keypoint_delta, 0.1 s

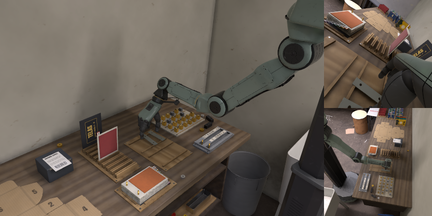R -36 848 1277, 1 100 0, -74 1 -68, 56, tips 19 6 149, 19 108 150, 8 53 89, -13 48 80. Base. Camera 899, 2 48 88, 100 -3 0

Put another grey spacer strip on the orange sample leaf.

R498513498491499490509499510t501510492i501489493m500500500r500500500 B500500500
